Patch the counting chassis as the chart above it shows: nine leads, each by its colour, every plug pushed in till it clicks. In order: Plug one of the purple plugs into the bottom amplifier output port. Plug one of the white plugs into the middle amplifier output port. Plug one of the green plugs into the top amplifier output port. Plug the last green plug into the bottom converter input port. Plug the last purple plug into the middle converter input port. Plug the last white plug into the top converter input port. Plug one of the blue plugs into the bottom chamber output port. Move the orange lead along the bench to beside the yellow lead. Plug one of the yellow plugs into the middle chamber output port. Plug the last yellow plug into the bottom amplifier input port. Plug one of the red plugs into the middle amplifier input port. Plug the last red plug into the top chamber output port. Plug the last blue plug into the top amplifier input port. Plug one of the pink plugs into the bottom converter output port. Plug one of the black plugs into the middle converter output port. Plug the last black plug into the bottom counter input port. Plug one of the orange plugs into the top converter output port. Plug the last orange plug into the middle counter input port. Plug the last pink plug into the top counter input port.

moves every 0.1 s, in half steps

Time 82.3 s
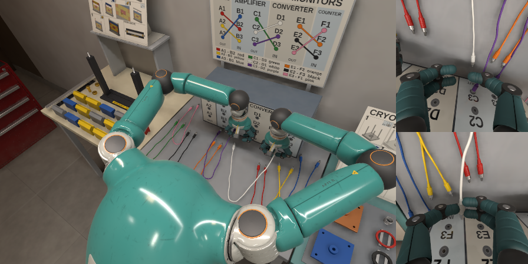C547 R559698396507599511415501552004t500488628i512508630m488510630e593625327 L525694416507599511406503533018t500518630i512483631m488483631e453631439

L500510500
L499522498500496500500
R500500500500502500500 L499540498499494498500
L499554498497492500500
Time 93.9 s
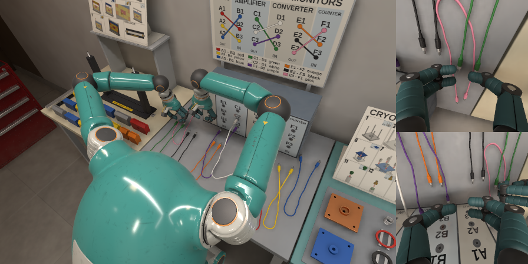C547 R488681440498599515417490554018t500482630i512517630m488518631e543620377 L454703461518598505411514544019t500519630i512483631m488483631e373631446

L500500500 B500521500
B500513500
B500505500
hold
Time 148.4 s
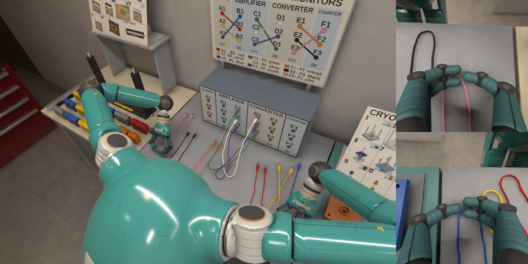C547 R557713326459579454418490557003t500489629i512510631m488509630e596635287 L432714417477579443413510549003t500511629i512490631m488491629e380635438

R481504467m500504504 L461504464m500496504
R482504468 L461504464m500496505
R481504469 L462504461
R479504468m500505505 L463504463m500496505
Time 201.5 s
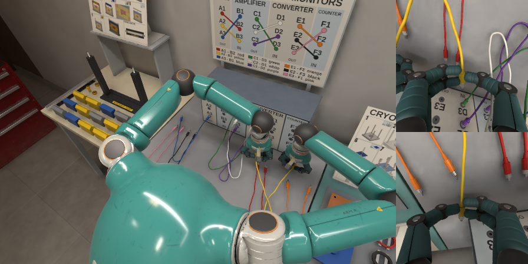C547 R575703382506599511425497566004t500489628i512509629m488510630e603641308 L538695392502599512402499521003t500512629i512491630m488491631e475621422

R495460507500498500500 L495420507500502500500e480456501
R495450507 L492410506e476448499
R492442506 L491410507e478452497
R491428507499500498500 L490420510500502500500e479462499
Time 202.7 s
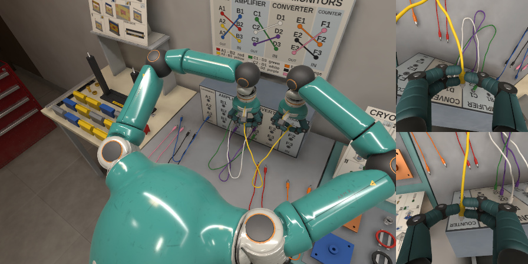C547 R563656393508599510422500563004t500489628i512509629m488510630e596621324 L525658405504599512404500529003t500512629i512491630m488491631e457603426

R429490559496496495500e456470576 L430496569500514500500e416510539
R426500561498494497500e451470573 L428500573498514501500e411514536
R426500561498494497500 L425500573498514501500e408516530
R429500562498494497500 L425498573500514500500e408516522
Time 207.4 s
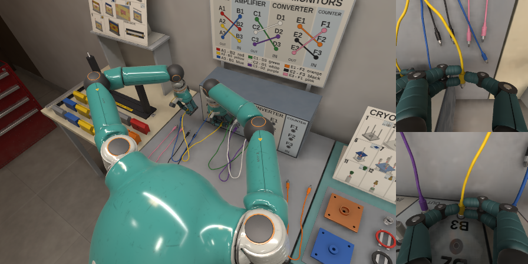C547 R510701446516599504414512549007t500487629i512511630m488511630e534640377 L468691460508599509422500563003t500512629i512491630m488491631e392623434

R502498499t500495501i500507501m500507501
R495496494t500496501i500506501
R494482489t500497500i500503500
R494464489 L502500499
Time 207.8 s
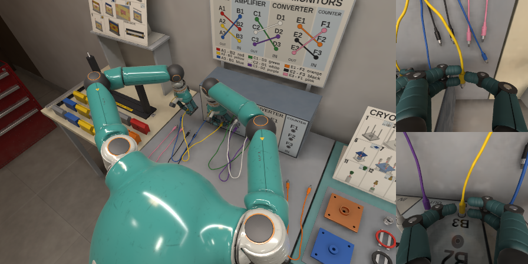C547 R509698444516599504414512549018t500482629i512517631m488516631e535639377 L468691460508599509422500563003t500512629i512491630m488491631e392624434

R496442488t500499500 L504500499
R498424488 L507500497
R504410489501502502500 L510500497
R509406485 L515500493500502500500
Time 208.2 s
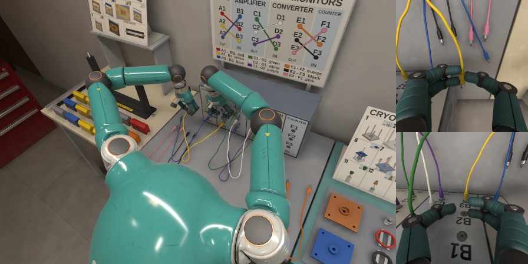C547 R509684442516599505414511549018t500481630i512517630m488517631e538631376 L469691460508599509422500563003t500512629i512491630m488491631e394624435

R520416477501504504500e536450484 L530500486
R527434466503506507500 L545500479
R538458454506508511500 L561500474
R543478448506510511500 L569498471e566498519
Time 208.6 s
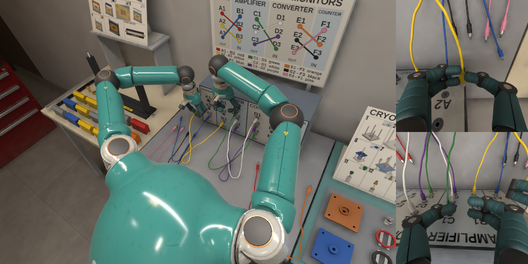C547 R515669433510599508416504554018t500481630i512517630m488517631e550623371 L480691455508599509423500564003t500512629i512491630m488491631e401625438

R538492457505508509500 L558500474
R523496471504506505500 L539500482500500500500
R510500484 L517500492
L504498499
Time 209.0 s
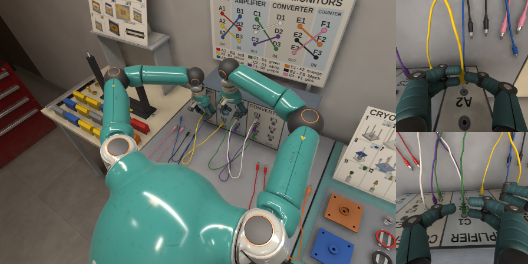C547 R520668428508599511418500557018t500481630i512517630m488517631e562623365 L488691452508599509423500563003t500512629i512491630m488491631e410624440

R500500500498500501500
hold
hold
L501500502
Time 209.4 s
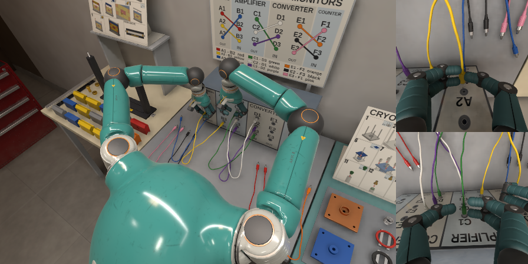C547 R520668428507599510418500557018t500481630i512517630m488517631e562623365 L488691452508599509423500564003t500512629i512491630m488491631e410624440

L501500504
L503500507501500502500
L505500509
L507500509
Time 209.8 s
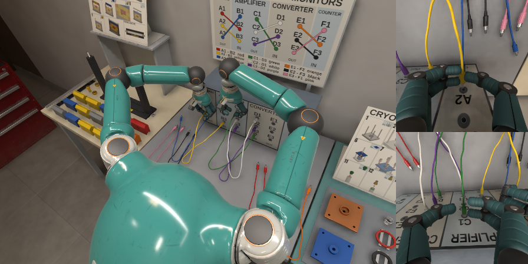C547 R520668428507599510418500557018t500481630i512517630m488517631e562623365 L488691453507599510423499563003t500512629i512491630m488491631e411625440

L509500511
L507500512
L507500512
L511498514500500500500
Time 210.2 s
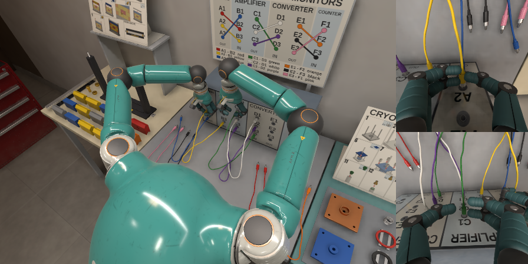C547 R519668428507599510418500557018t500481630i512517630m488517631e562623365 L489691455507599509423499563003t500512629i512491630m488491631e412625440

L512498516
R501502502 L512500516
L512500516
hold
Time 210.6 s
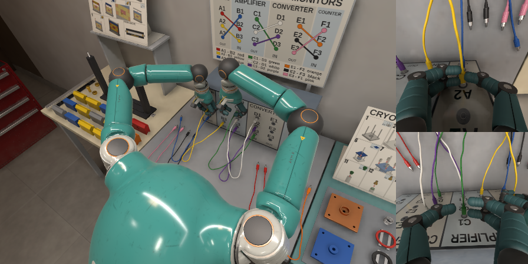C547 R519668428507599510418500557018t500481630i512517630m488517631e562623365 L490691457506599509423499563003t500512629i512491630m488491630e414625441

hold
Lt500488492i500509495m500510494
L506500508t500495496i500503498m500504497
L505500506t500502499i500495500m500496499
L502498503t500505501i500493501m500493500
L502498499t500505501i500493501m500492501
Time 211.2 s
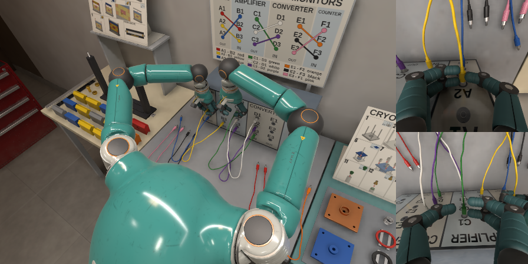C547 R520668428507599510418500557018t500481630i512517630m488517631e562623365 L491691457507599510423499563008t500514628i512488630m488488630e414625441

L497496493t500505501i500495501
R502500499 L494484489
R503500495501498502500 L495470484500498500500m500499500
R513502482501496502500 L506460469499496498500
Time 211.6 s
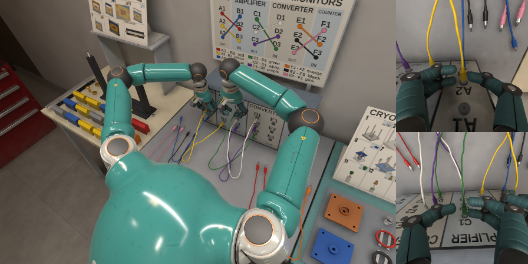C547 R520668427507599510418500557018t500481630i512517630m488517631e563624365 L490687455507599510422499563018t500518629i512483631m488483631e412624440

R527502466501492502500 L518450455498492497500e506474495
R538504449501488504500 L531448439496486495500e522470495
R547504434502484506500 L541452426497484493500t500499500e530472496
R554506426503482507500 L549458420497482493500
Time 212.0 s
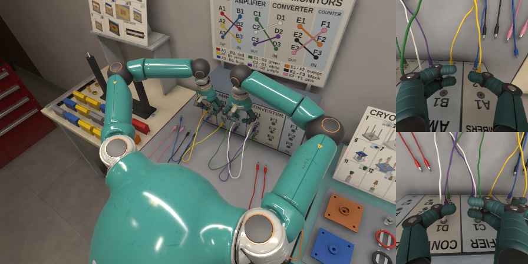C547 R527669417503599512413497549018t500481630i512517630m488517631e575626356 L496677442510599509417504556018t500519629i512483631m488483631e416618439

R555506425503482507500e576508422 L549466420497480493500
R555512425501482507500 L548482419495480494500
R553516429501484507500 L547490421495482494500
R547534437502486506500 L542498431495484494500
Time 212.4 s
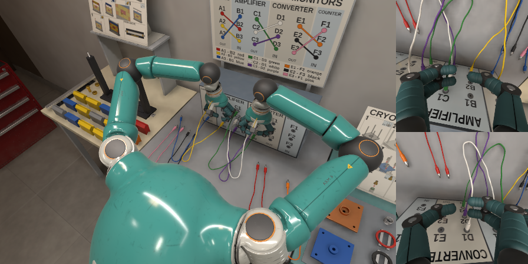C547 R539672401496599515408491537018t500481630i512517630m488517631e591629338 L507672425514599508410509543018t500518629i512483631m488483631e427615439

R539552446502488506500 L536502443497486493500e539490494
R530574458501490504500 L528502455498490494500
R525588467500492503500 L520502464498492497500
R522590473500492503500 L519502469498492497500
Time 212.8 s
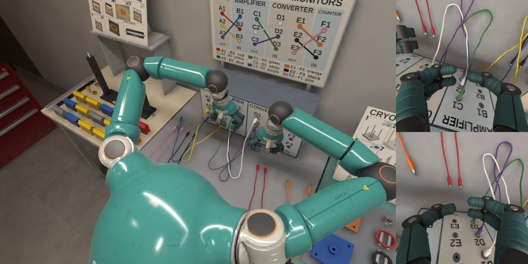C547 R546684392492598516405488530018t500481630i512517630m488517631e598637325 L513672415517598508407513535018t500518629i512483631m488483631e435613438

R517580476500494503500e514532463 L517502473498494497500
R512562480501496502500e507520474 L512502480499496498500
R508540488 L507502487499498498500
R505520493500498500500
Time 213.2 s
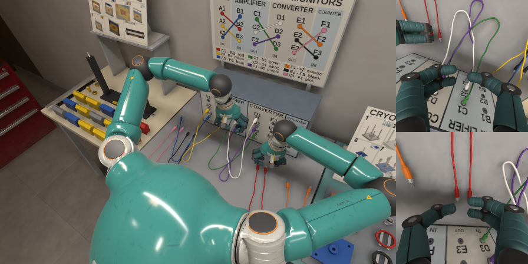C547 R549701387490598516404486526018t500481630i512517630m488517631e600643318 L517672409519598507406516531018t500518629i512483631m488483631e439613437

L502500499
hold
L500500500
R500500500
R500508500497500500500
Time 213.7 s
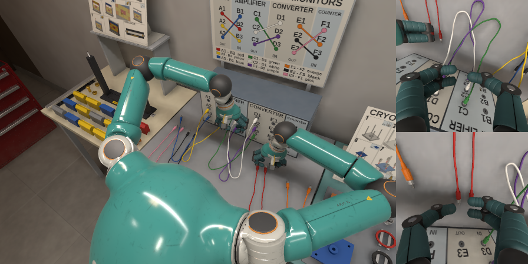C547 R550701386490598515404486525018t500481630i512517630m488517631e600643318 L517672409519598507406516531018t500518629i512483631m488483631e439613437

R500520500494500499500
R500532500493500501500
R503542500492500499500
R502540499493498501500
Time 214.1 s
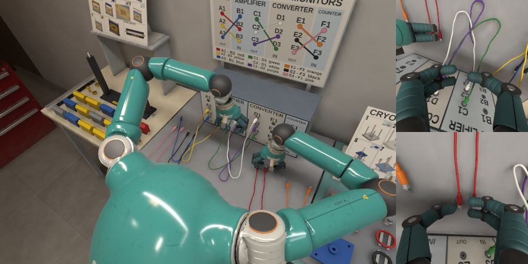C547 R550708386490599510404488526018t500481630i512517630m488517631e600647320 L517672409519598507406516531018t500518629i512483631m488483631e439613437

R502532499
R506522498
R510514497499500498500
R515506496
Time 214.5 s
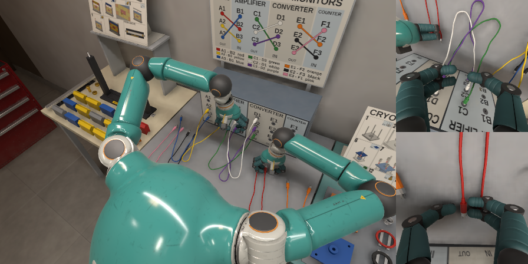C547 R551713386490599508404488526018t500481630i512517630m488517631e599649320 L517672409519598507406516531018t500518629i512483631m488483631e439613437

R517502496502502499500
R513502497505504496500
R506504498505506493500
R502504499505506493500
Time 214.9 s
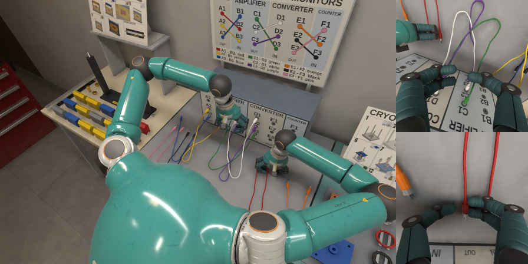C547 R554714385492599510404489527019t500481630i512517630m488517631e600649318 L517672409519598507406516531018t500518629i512483631m488483631e439613437

R497504500505504493500t500505500i500496500
R497504500505504493500i500495500
R497504500t500505500
Rt500503500i500495500
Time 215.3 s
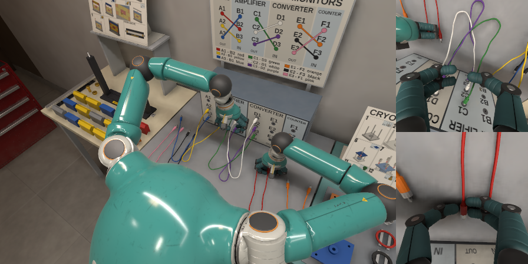C547 R553714385497599514405493530012t500486629i512513630m488517631e600649318 L517672409519598507406516531018t500518629i512483631m488483631e439613437

Rt500503500i500495500
hold
Rt500498500i500501500
R500500500t500502498i500497498m500495498
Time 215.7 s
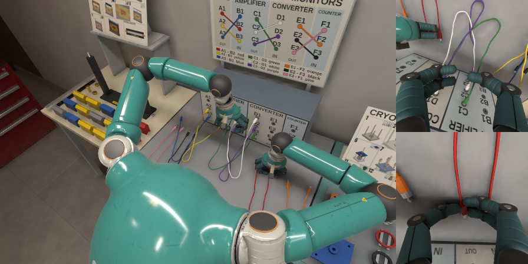C547 R553714385497599514405493530008t500488629i512510630m488517631e600649318 L517672409519598507406516531018t500518629i512483631m488483631e439613437

R500492500t500507495i500494496m500491496
R503478500t500512492i500490494m500489494 L502500499500498500500
R506464498499502498500t500511493i500490495m500490495 L506500495
R517458486499504498500t500511494 L522502483502498503500
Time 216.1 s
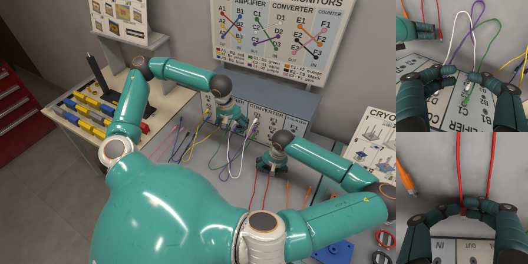C547 R554710385498599514405494531004t500490627i512509629m488513629e600647318 L518672409519598507406516530018t500518629i512483631m488483631e440613437

R534458473498508497500 L540502470502498506500
R552464459499514496500t500508496i500492497m500493498 L562504456503496510500
R563470450498516494500e510458433 L576508444503496510500e607492455
R559476453496516495500m500493497 L572522445503496510500e598498453
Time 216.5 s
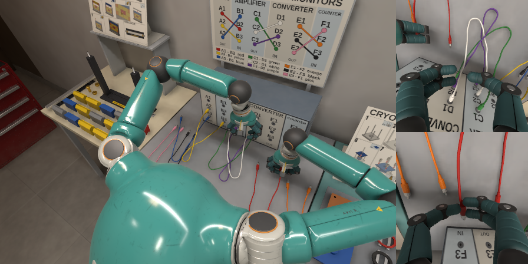C547 R562703378501599513408496538004t500490628i512509630m488513630e603639306 L528673402513599509405510529018t500518629i512483631m488483631e458612430

R548480461496514495500 L559538455502496509500
R533488474498508497500 L540566470
R520494487499504498500 L523586484501500502500
R511496494499504498500 L513594490
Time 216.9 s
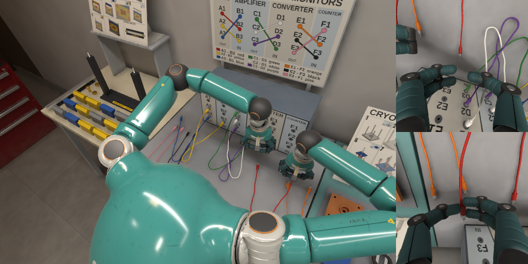C547 R572699370505599511411499546004t500489628i512509630m488513630e603635298 L539687393507599511404504527018t500518629i512483631m488483631e472618424

R509496495 L508590494500500500500e519542498
R505498496 L505568496e513530497
R503500498 L503544498500500500500
L502522499
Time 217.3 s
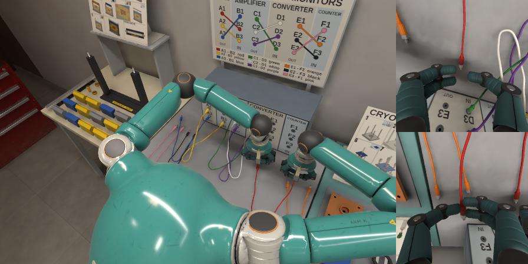C547 R573698369506599511412500547004t500489628i512509630m488513630e603634297 L541702392506599511404503527018t500518629i512483631m488483631e475626423

L500508500
hold
hold
L502508499
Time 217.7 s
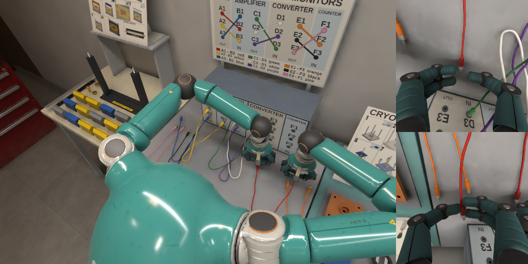C547 R573699369506599511412500547004t500489628i512509630m488513630e603634297 L541703392506599511404503527018t500518629i512483631m488483631e476627424

L503520498
L502534496500502500500
L502540496
L503540498500502500500
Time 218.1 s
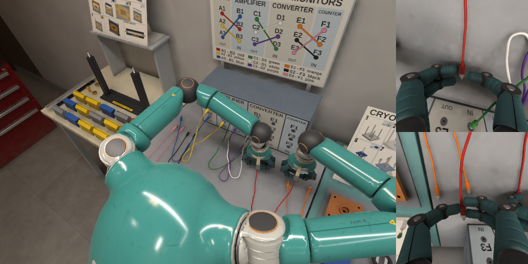C547 R573699369506599511412500547004t500489628i512509630m488513630e603634297 L541709391506599511404503527018t500518629i512483631m488483631e477631423

L502536499
L500528500
L500518500
hold
